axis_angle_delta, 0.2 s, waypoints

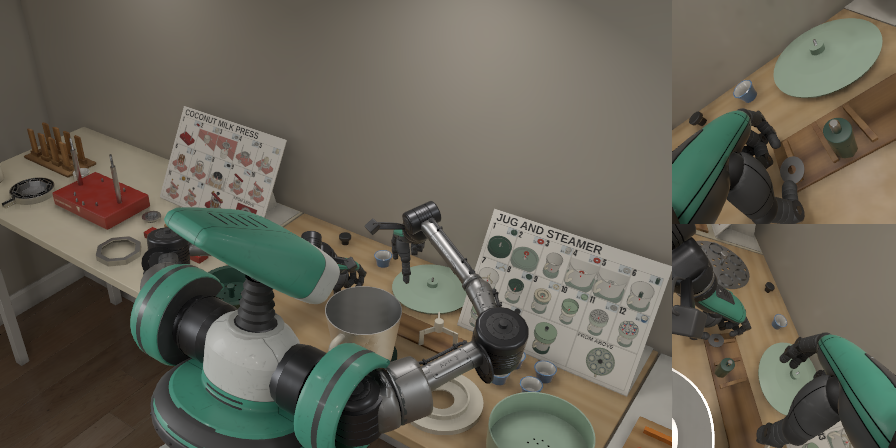R 571 2 196, 0 0 -100, 73 68 0, 79, tips 15 -1 125, 24 93 126, 6 94 125, -10 40 66, -21 39 60. L 572 154 34, -1 -12 -99, -100 1 0, 26, tips 16 -19 107, 16 -75 108, 6 -44 74, -10 -40 66, -22 -39 60. Base. Camera -666 -752 1234, 67 51 -54, 60 -80 -2

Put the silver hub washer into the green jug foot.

right position: 0.0 0.0 0.0; rotation: 0.55 0.57 -0.61 0.1; gripper: 5.9; thumb: 0.0 1.1 0.0; index: 0.0 -1.1 0.0; middle: 0.0 -1.2 0.0; ring: 0.0 0.0 0.0; little: 0.0 0.0 0.0
left position: -0.1 0.0 -0.6; rotation: -0.01 0.04 1.00 0.5; gripper: 2.6; thumb: 0.0 0.0 0.0; index: 0.0 0.0 0.0; middle: 0.0 0.0 0.0; little: 0.0 0.0 0.0
base: 0.0 0.0 0.0
